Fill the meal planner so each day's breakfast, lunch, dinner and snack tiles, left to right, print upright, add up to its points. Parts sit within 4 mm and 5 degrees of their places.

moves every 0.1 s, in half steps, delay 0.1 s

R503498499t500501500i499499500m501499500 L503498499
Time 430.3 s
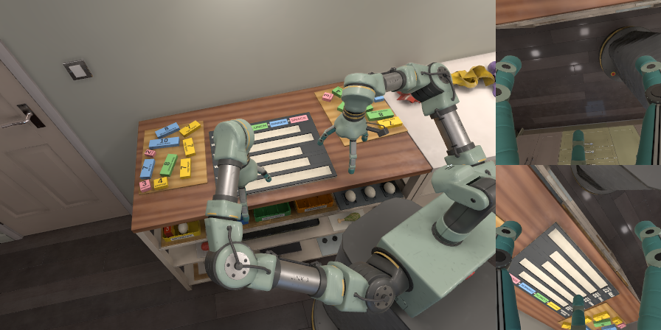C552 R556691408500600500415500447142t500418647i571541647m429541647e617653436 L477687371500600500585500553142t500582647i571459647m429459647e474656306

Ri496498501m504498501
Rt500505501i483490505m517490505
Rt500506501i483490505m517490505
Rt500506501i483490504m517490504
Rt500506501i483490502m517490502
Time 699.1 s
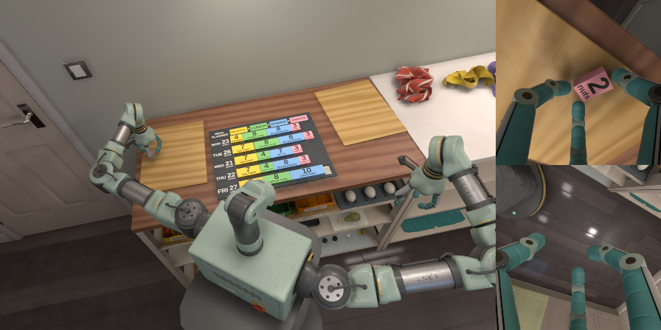C552 R607717375500600500600500510048t500446647i518511647m481510647e619681309 L365751471500600500405500532046t500554647i517490647m483490646e355701402

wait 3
Lt500494500i493504500m507504500
hold
Li493504500m507504500
Li494503499m505503500
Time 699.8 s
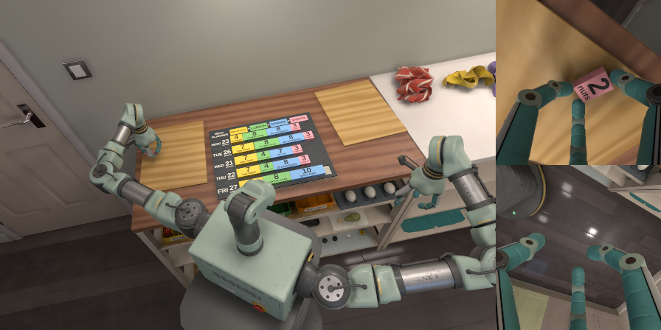C552 R607717375500600500600500510048t500446647i518511647m481510647e619681309 L365751471500600500405500532038t500550647i513493647m487493647e354701401

Lt500496500i492505498m506504499
Lt500495500i491506498m508505499
Lt500493500i491508497m508506498
Lt500491499i493508496m507505497
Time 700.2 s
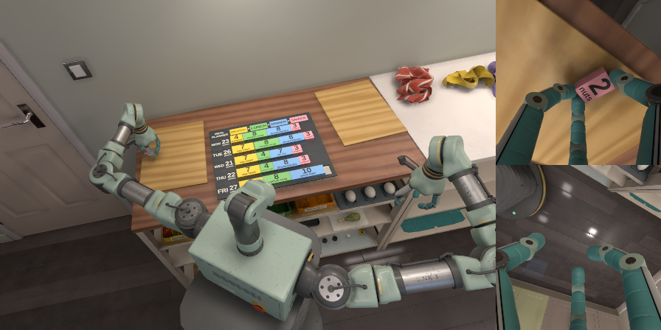C552 R607717375500600500600500510048t500446647i518511647m481510647e619681309 L365751471500600500405500532031t500551647i508494647m492495647e354701401

Lt500489499i495508495m505505496
Lt500487498i500506496m500502497
hold
hold
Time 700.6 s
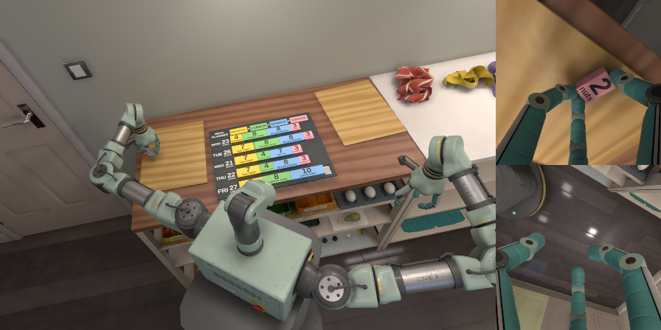C552 R607717375500600500600500510048t500446647i518511647m481510647e619681309 L365751471500600500405500532029t500550647i507495647m493496647e355701401

hold
L501488498
L501478498
L504468498
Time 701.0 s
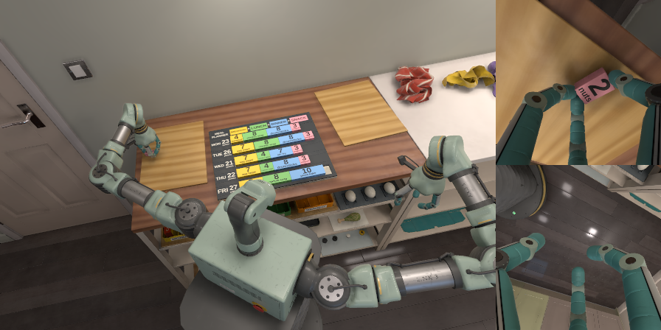C552 R607717375500600500600500510048t500446647i518511647m481510647e619681309 L365751471500600500405500532030t500549646i508494646m493494646e355701402

L510462495
L529460492500504500500
L551462486501508498500
L583470480501514498500
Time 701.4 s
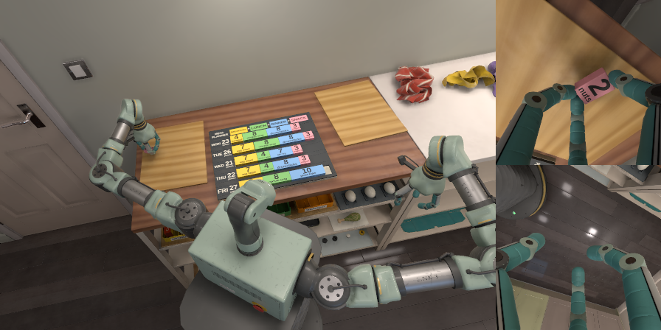C552 R607717375500600500600500510048t500446647i518511647m481510647e619681309 L367745470500600500405500532030t500549646i508494646m493494646e355701402

L607478474500518500500
L628486471498520499500
L637490469499522497500
L639494468498522496500
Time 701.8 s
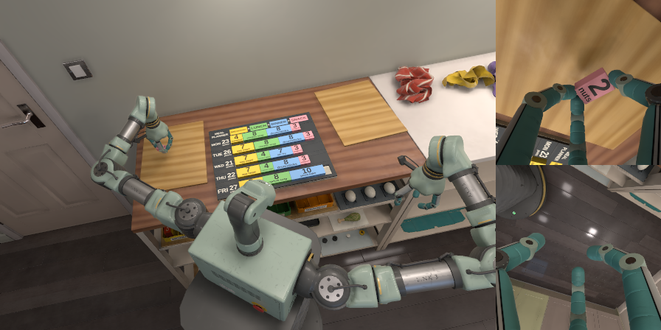C552 R607717375500600500600500510048t500446647i518511647m481510647e619681309 L385741466500600500409500542030t500549646i508494646m493494646e356700405

L639496468499524497500
L638498467499522497500e544490558
L638498467499522497500e553486563
L639496468498522496500e561482568
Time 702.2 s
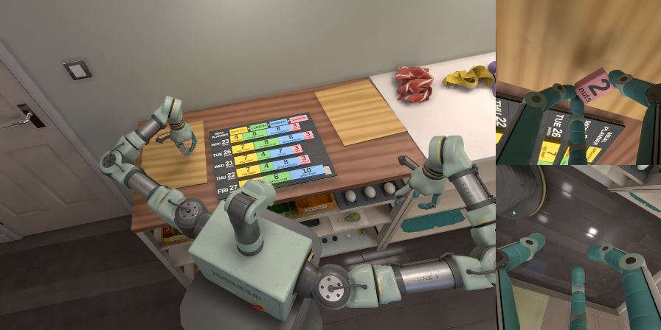C552 R607717375500600500600500510048t500446647i518511647m481510647e619681309 L412741461501600500417501555030t500549646i508494646m493494646e362699413

L638496470497524498500e572486575
L638496470498524499500
L637496469499522497500
L638498467499522497500
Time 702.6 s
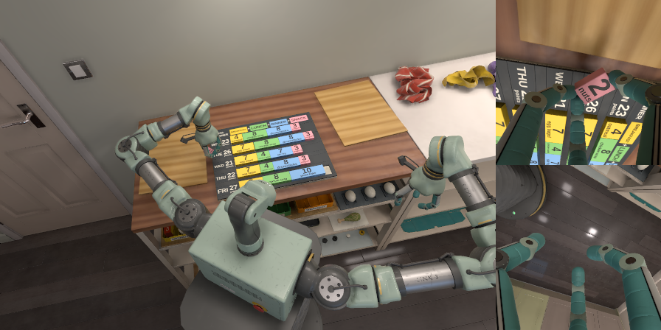C552 R607717375500600500600500510048t500446647i518511647m481510647e619681309 L438741455502600498426503567030t500549646i508494646m493494646e375696427

L638498467498522496500
L639498468499524497500
L638496470499522497500
L637498469498522499500
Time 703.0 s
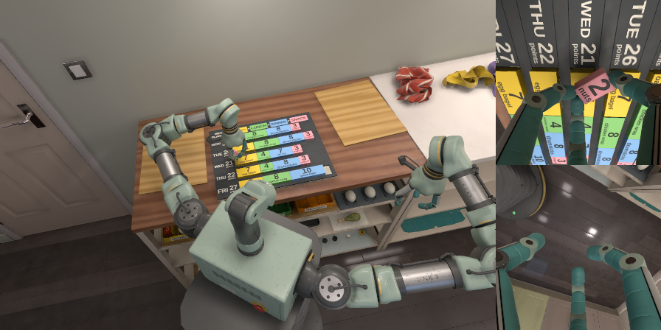C552 R607717375500600500600500510048t500446647i518511647m481510647e619681309 L465741450502600497437504577030t500549646i508494646m493494646e395695440

L637498469498522499500
L637498469499524497500
L637496469499524497500
L637496469498522496500
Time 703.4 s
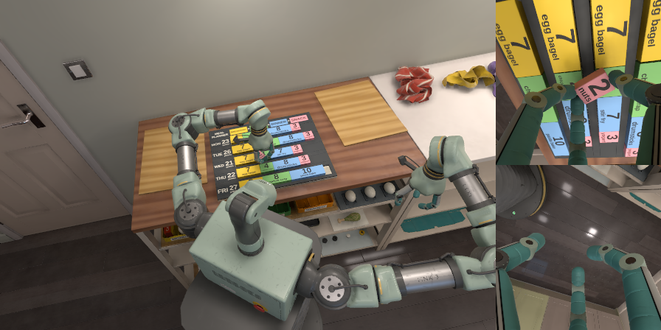C552 R608717375500600500600500510048t500446647i518511647m481510647e619681309 L491741444502600495449505586030t500549646i508494646m493494646e421695448

L637498469498522499500
L637500469498522499500
L637502469499524497500
L634504470499522497500
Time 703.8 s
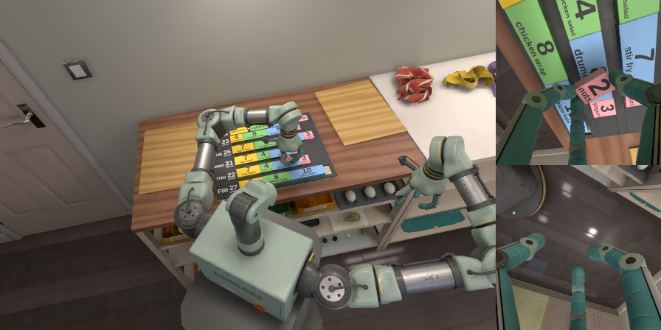C552 R608717375500600500600500510048t500446647i518511647m481510647e619681309 L518741438501600494462507592030t500549646i508494646m493494646e448693449

L631508470499522497500
L617508474499520497500
L599508476499516497500
L569506484499512497500
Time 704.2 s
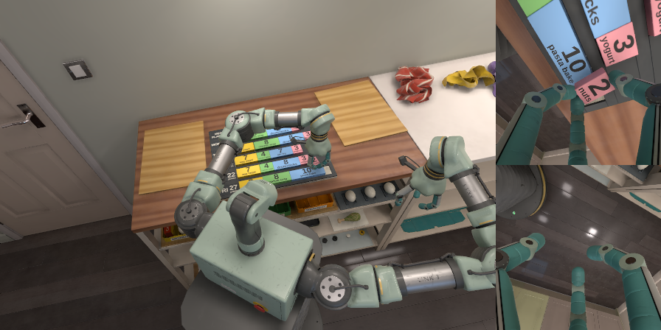C552 R608717375500600500600500510048t500446647i518511647m481510647e619681309 L543742433501600492476508597030t500549646i508494646m493494646e472692441

L541504490
L518500497501504498500
hold
L498498499
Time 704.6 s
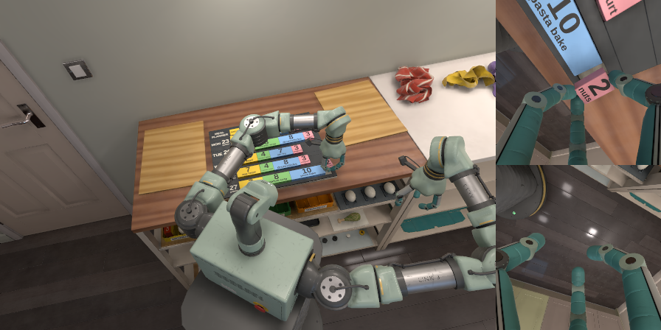C552 R608717375500600500600500510048t500446647i518511647m481510647e619681309 L554744431501600492482509598030t500549646i508494646m493494646e482692436

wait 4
L496498500
hold
hold
hold
L493504496503506502500
L491510495507512504500
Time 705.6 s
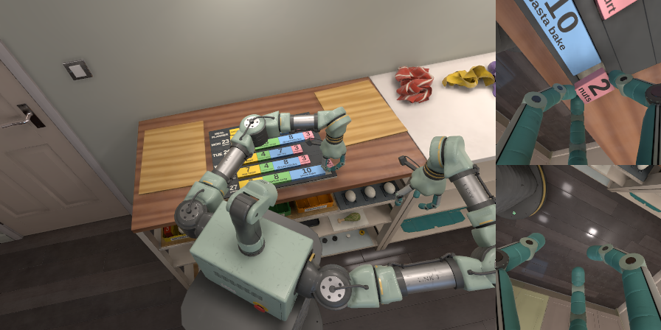C552 R608717375500600500600500510048t500446647i518511647m481510647e619681309 L554744431501600492483508598030t500549646i508494646m493494646e482692436

L493514496507510504500
L495514497
L492510498
L489506498
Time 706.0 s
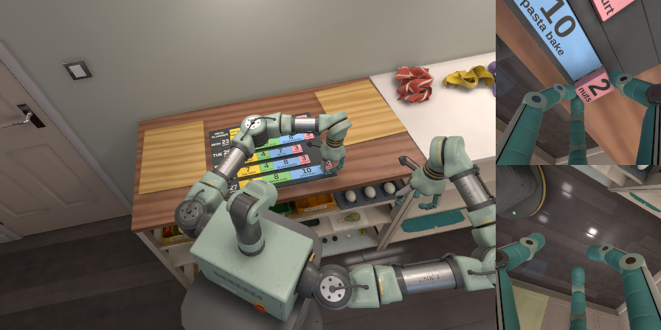C552 R608717375500600500600500510048t500446647i518511647m481510647e619681309 L553747430499600495488504599030t500549646i508494646m493494646e483692436

L489504498
L492504498
L496506500
L496508500
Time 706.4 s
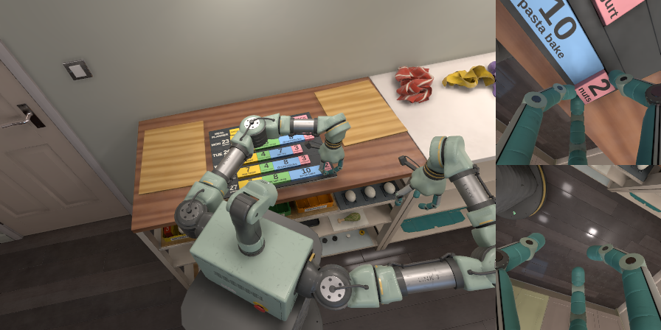C552 R608717375500600500600500510048t500446647i518511647m481510647e619681309 L552748430499600495488504599030t500549646i508494646m493494646e482694437

L496506502
L495502504
L496502502504500500500
L498502499509500501500
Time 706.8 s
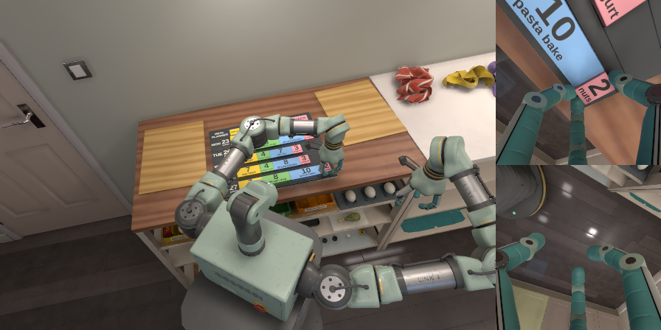C552 R608717375500600500600500510048t500446647i518511647m481510647e619681309 L552750430499600495488504599030t500549646i508494646m493494646e482694437

L499504497509500501500
L499504497506500501500
hold
hold
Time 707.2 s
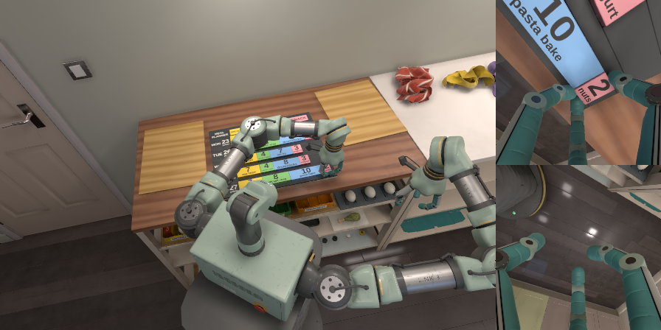C552 R608717375500600500600500510048t500446647i518511647m481510647e619681309 L552751430498600500488500599030t500549646i508493646m493494646e483694436

L497496498501500498500
hold
hold
hold
